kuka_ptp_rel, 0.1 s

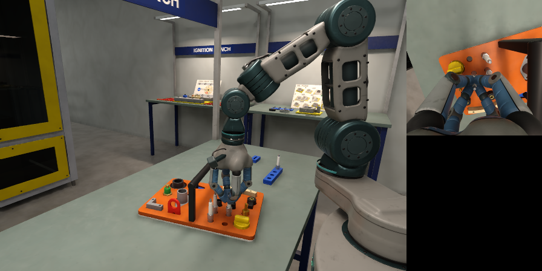R joints 49 -80 2 133 2 44 75, 411 9 76, 2 -1 -100, 70 -71 2, 5, tips 0 -11 156, 11 0 157, 0 13 157, -12 0 157. Torso joints 591. Base. Camera 131 551 413, 55 -80 -26, -82 -57 1

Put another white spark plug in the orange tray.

PTP_REL {A1 0.05, A2 0.01, A3 0.03, A4 0.09, A5 -0.01, A6 -0.12, A7 -0.05}
GRIP(0.0)
